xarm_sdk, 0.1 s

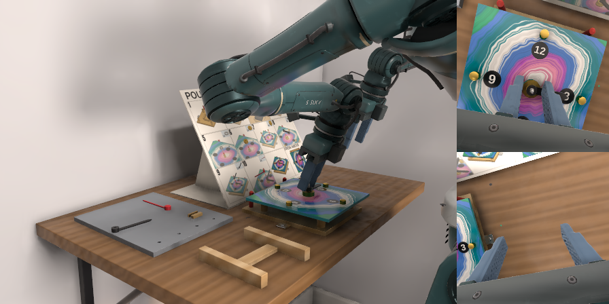R 366 -229 133, 32 0 -95, 6 -100 2, 76. L 355 -8 71, 34 3 -94, 10 -100 1, 27. Base. Camera -147 773 354, 67 -71 -23, -72 -69 0
right.set_servo_cartesian([365.8, -229.1, 133.1, 178.8, -18.8, 3.6])
right.set_gripper_position(587)
left.set_servo_cartesian([355.2, -8.0, 71.2, 179.6, -20.2, 5.8])
left.set_gripper_position(207)
base.move(0.0, 0.0, 0.0)

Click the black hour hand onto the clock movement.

left.set_servo_cartesian([356.7, -5.3, 84.2, 179.8, -20.2, 5.8])
base.move(-0.1, 0.2, 0.0)
